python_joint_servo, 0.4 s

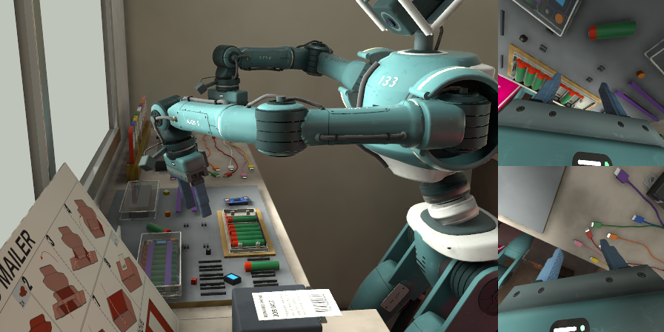R joints 118 77 -111 106 -82 94 -14, 403 -402 132, 0 0 -100, 67 -74 -1, 70. L joints 90 4 -93 60 103 -95 78, 499 -2 65, -24 0 -97, 38 -92 -9, 72. Torso joints 359. Base. Camera 517 1170 485, -10 -96 -27, -99 11 0
right.servo_j([2.051, 1.345, -1.941, 1.856, -1.438, 1.639, -0.241])
right.gripper.move(0.070)
left.servo_j([1.566, 0.077, -1.624, 1.040, 1.793, -1.658, 1.368])
left.gripper.move(0.072)
torso.move(0.359)
base.move(0.000, 0.000, 0.000)

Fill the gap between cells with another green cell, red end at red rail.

left.servo_j([1.572, 0.021, -1.653, 0.854, 1.646, -1.531, 1.523])
